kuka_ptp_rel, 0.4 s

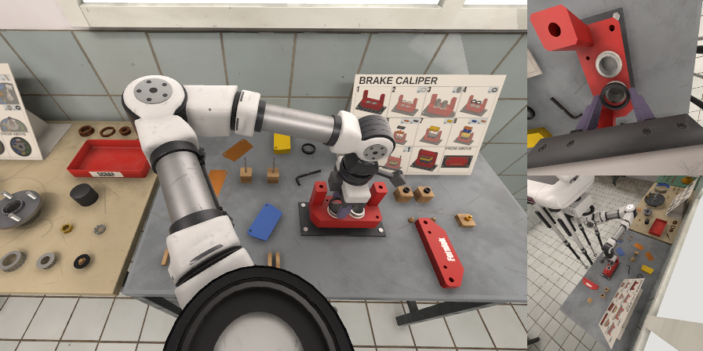R joints -30 102 93 130 82 80 -5, 543 -212 94, 0 0 -100, -100 7 0, 49. Torso joints 669. Base. Head -3 52. Camera 245 -4 604, 62 -3 -79, -5 -100 0

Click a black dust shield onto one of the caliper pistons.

PTP_REL {A1 -0.36, A2 -0.57, A3 1.15, A4 0.78, A5 1.85, A6 -1.03, A7 -0.49}
GRIP(36.1)
